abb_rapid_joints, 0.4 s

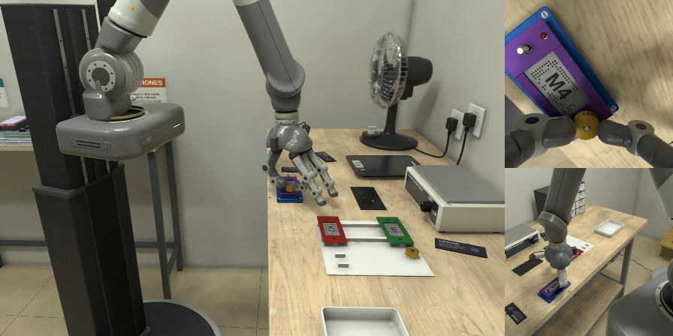R joints -15 28 4 128 -21 23 46, 476 124 34, 9 -3 -100, 94 -32 10, 18, tips 0 -23 157, 30 107 170, 0 17 159, -30 108 170. Torso joints 822. Camera 705 -758 459, -33 87 -38, 94 35 -1
MoveAbsJ [-15.4,27.9,3.8,128.1,-21.1,23.4,45.8], vmax, fine, tool0;
g_MoveTo 17.7;
Set_thumb [0.0,-23.5,157.3];
Set_index [30.3,106.5,170.0];
Set_middle [0.0,17.5,158.9];
Set_ring [-30.3,108.2,169.7];
Set_torso [822.2];

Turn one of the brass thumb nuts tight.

MoveAbsJ [-26.9,29.4,-7.6,125.4,-11.8,28.3,74.0], vmax, fine, tool0;
g_MoveTo 3.2;
Set_thumb [0.0,-10.4,150.8];
Set_index [30.3,96.3,175.5];
Set_middle [0.0,-2.9,147.7];
Set_ring [-30.3,99.5,174.3];
